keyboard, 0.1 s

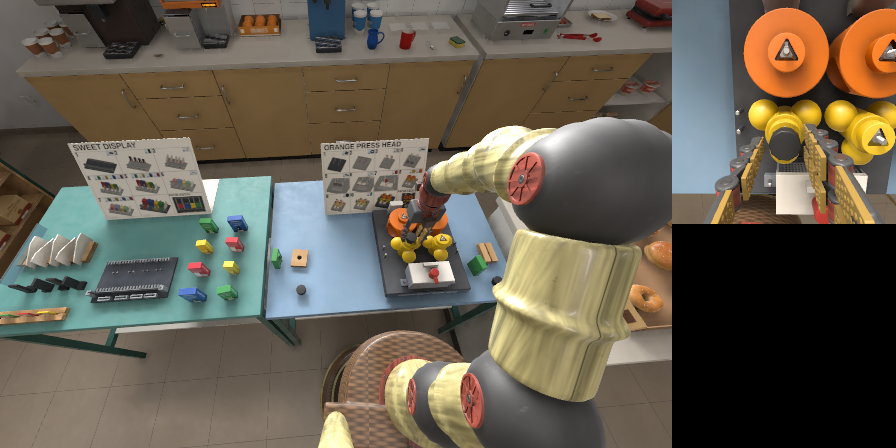R 257 752 428, 0 100 0, 99 0 12, 45. Base. Camera 926, 0 85 53, 100 0 0

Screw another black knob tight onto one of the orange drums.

> a13 r8 s6 q7 z10
